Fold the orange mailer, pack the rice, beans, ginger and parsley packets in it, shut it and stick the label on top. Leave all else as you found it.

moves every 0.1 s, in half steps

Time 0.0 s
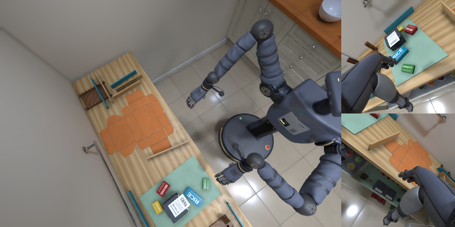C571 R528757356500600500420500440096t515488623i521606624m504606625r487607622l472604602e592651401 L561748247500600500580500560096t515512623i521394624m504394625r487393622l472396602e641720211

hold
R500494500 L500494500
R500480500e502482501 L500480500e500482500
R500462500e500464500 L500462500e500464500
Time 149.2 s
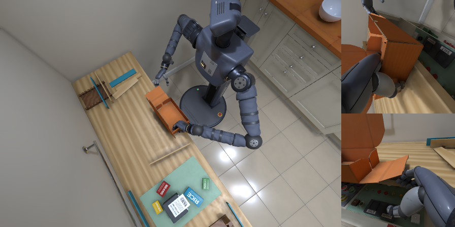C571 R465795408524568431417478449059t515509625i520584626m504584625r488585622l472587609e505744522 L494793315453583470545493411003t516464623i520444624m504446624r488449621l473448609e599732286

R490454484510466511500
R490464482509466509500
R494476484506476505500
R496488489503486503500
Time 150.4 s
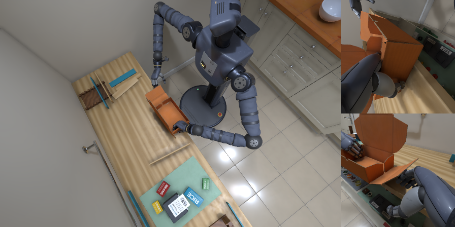C571 R463784404537578449443476422059t515509625i521584625m504584625r488585622l472587609e465712515 L494793315453583470545493411003t516464623i520444624m504446624r488449621l473448609e599732287

R498494490502490501500
R495494491504490502500
R497494492503490503500
R498494490501490503500
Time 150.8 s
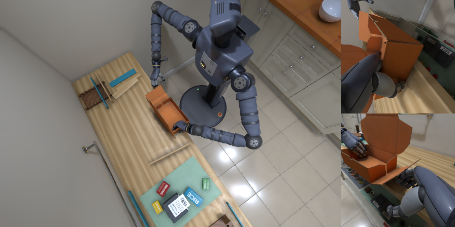C571 R462783403539579452449475418059t515509625i521584625m504584625r488585622l472587609e461709512 L494793315453583470545493411003t516464623i520444624m504446624r488449621l473448609e599732287

R498496490504490502500i500501501
R497492488503488503500e484486486
R495488482504482506500e479486479
R496488480505478509500e469476471
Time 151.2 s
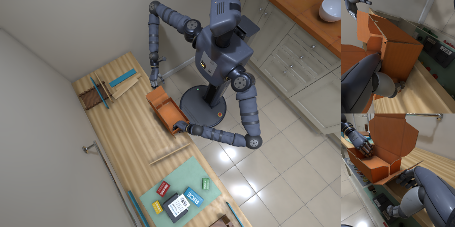C571 R462781401541581458459475412060t515509625i521585626m504584625r488585622l472587609e457706509 L494793315453583470545493411003t516464623i520444624m504446624r488449621l473448609e599732287

R494486475504476511500e467474466
R494484469502472514500e466476463
R496484465501468518500e468482459
R497486463500468520500e469488457
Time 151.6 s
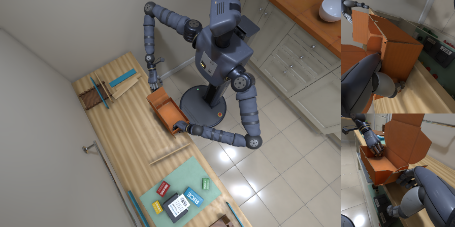C571 R461777396539586468482473405060t515509625i521585626m504584625r488585622l472587609e451701501 L494793315453583470545493411003t516464623i520444624m504446624r488449621l473448609e599732287

R498488462498470519500
R497490459494470519500
R497494459494470519500
R497496459494470517500
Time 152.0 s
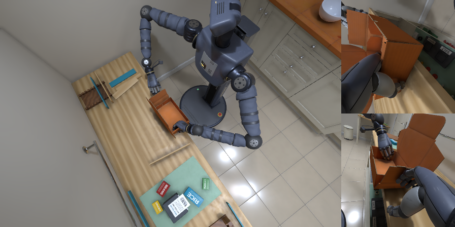C571 R461776388533590473509468406059t515509625i521584626m504584625r488585622l472587609e445700492 L494793315453583470545493411003t516464623i520444624m504446624r488449621l473448609e599732287

R497498459492470518500i500501499
R498500460490470517500
R498502460491470516500
R498504462491470516500
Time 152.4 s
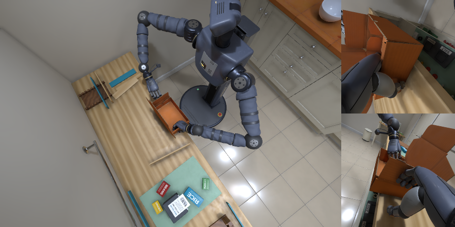C571 R460775380528592473534464413059t515509625i521585625m504583625r488585622l472587609e441702482 L494793315453583470545493411003t516464623i520444624m504446624r488449621l473448609e599732287

R498502466492470518500i500499501m499502500
R502500470493472521500
R505498474498480519500
R510498474506488516500
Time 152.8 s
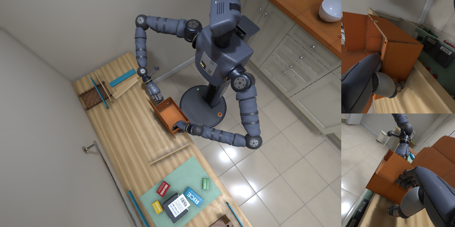C571 R461775374519595474554468422058t515509625i521583626m504582625r488585622l472587609e438701474 L494793315453583470545493411003t516464623i520445624m504446624r488449621l473448609e599732286

R514502473513494515500m500504500
R517508472513498515500i500503500
R513516471507502519500t500502500i500504500m500504501r500499500l500499500
R510520467497502525500i500506500
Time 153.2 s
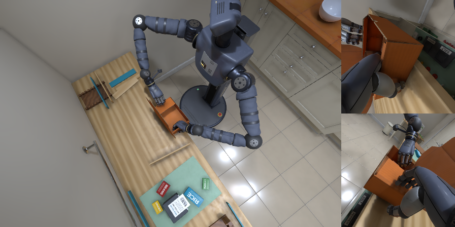C571 R463776370507598479558479422056t515510625i521578625m504585625r488584622l472586609e436693464 L494793315453583470545493411003t516464623i520445624m504446624r488449621l473448609e599732286

R505522465491502531500i500503500m501500500r500497500l500497500
R504524467486502531500t500507499i500497500m501496499
R502524470483502532500t501514498i500489499m500494499r500496500l500496500
R502524472483504532500t501524496i499485498m500492499
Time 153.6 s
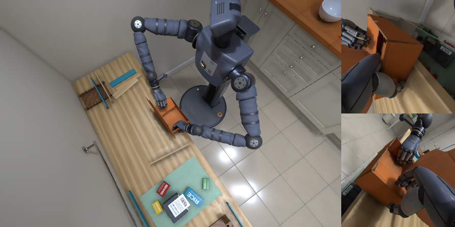C571 R464780362484593468562484423042t516521623i521576625m504580625r488581622l472582609e436687453 L494793315453583470545493411003t516464623i520444624m504446624r488449621l473448609e599732287

R501520478487502525500t501522496i499484498m500492499r500492500l500492500
R499512488494502513500t499490502i500506501m500500501r500499500l500499500
Rt499486502i500511501l500502500
Rt499484502i501512501
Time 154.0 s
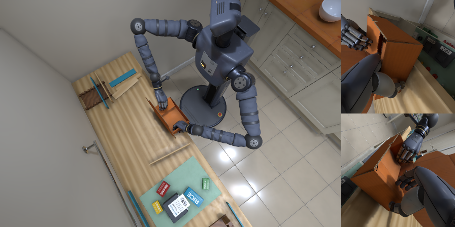C571 R464781360476590464563486423047t515516624i521579625m504578625r488578622l472581609e437683445 L494793315453583470545493411003t516464623i520445624m504446624r488449621l473448609e599732287

Rt500494500i501506500
Rt501500500i501503501
Ri500501501
Rt500502500i500499501
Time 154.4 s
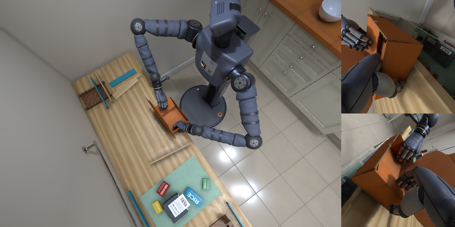C571 R464781361476590464562486423052t515514624i521584626m504579625r488579622l472581609e437683445 L494793315453583470545493411003t516464623i520444624m504446624r488449621l473448609e599732286

R498508495498500504500t500502500i500502500m500499500r500497500l500497500
R496518489494500513500t500508499i500498499m500498499
R493528486494500519500i500497499e501514468
R492532488495502522500t500506500i500496500m500498500l500498500e499522473
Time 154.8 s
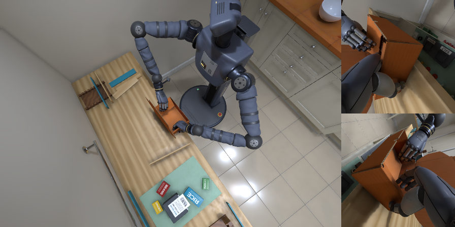C571 R463785359467586460564489424044t515520624i521582625m504577625r488576622l472578609e438684441 L494793315453583470545493411003t516464623i520444624m504446624r488449621l473448609e599732287

R488530492498504519500t500504500i500496500m500497500r500498500l500498500e500520476
R487524499503506512500t500504500i500496500r500497500l500498500e500514485
R486518502507508508500t500504499i500495500m500497500r500497500l500497500e502502486
R488514503512506503500t500504499i500495500m500497500r500497500l500497500e503498488
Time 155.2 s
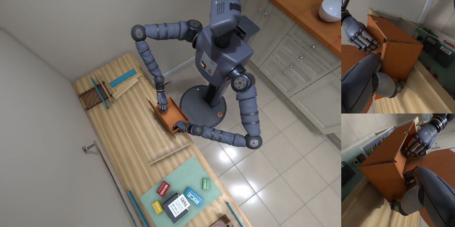C571 R461789359459584464561496421037t515525624i521579625m504574625r488573622l472575609e438687438 L494793315453583470545493411003t516464623i520444624m504446624r488449621l473448609e599732287

R489514504514506498500m500497500l500497500e503492488
R496514505517504486500t500503500i500496500m500497500r500498500l500498500e502494495
R499510502516500485500t500503500i500496500m500497500r500498500l500498500e501496498
R500506500509500491500t500504500i500496500m500496500r500498500l500498500
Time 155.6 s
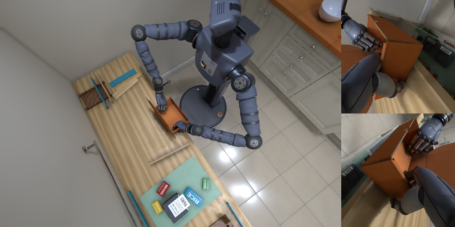C571 R460791360464589474559500420031t515528623i521576625m504573625r488571622l472573609e438686437 L494793315453583470545493411003t516464623i520444624m504446624r488449621l473448609e599732287

Rt500506499i500495499m500495499r500497500l500497500
Rt500506499i500494499m500494499
R498502499500500500500t500506498i500494499m500494499r500497500l501498500 L499502497500500500500
Rt501506498i500494499m500494499l501498500
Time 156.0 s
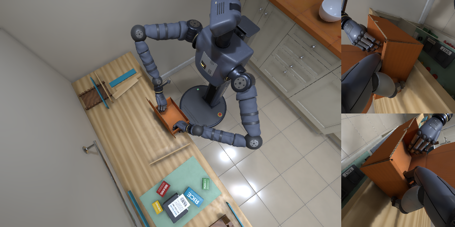C571 R460791360465590474559500420024t516532623i521573625m504570625r488568622l472569609e438686437 L494793315453583470545494411003t517463623i520444625m504446624r488449621l473448609e599732287

Rt501508498i500493499l500498500
Rt501509498m501494499r500497499
Rt501511497i500493499
Rt501512497i500492499m501493499l500499500
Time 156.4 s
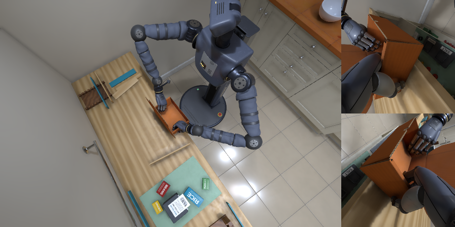C571 R460791360465590474559500420022t516533623i521571625m504569625r488566622l472567609e438686437 L494793315453583470545494411003t517463623i520444625m504446624r488449622l473448609e599732287

Rt500510497i500493499m500494499
Rt500504499i500497499m500495499r500499500 L501506498
R503500503502500496500t499501500i500498500m500496500 L503516497497500497500
R504502506507500490500t500501500i500499500m500498500 L506520496
R506508507515500481500t500501500i500499500m500499500r500500499 L507520494
R506510505520500476500i500498500m500497499r500499500l500499500
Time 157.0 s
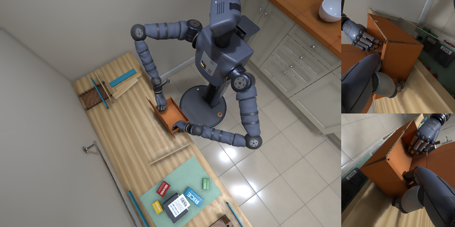C571 R461791361472593479559500420024t515532623i521572625m504570626r487567622l472567609e438685436 L494793315453583470545493411003t516463623i520444625m504446624r488449622l473448609e599732287

R506512505517500477500t501506499i500494499m501495498
R505510504512500483500t501512497i500491499m501493498r500498500
R502510505509500491500t502515496i500491498m501493498r500497499
Rt504523491i500487496m500490497r501495499
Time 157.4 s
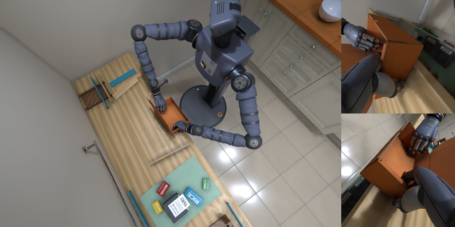C571 R462792362482597486559499419023t515532624i521571626m504570625r487567622l472566609e439684434 L494793315453583470545493411003t516463623i520444625m504446624r488448622l473448609e599732287

Rt504526489i500485496m501489497r501495499
R501510507t504527489i500484496m501488497
Rt504526489
hold
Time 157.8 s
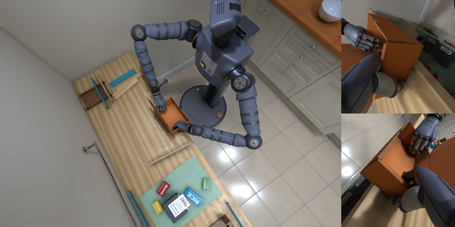C571 R462792362482598486559500420019t515534623i521569625m504568625r488566621l472566609e439684434 L494793315453583470545493411003t516463623i520444625m504446624r488448622l473448609e599732287

Ri499486496
R502508505
hold
R502508505t504524490i500487496m500490497r500496499l500498500
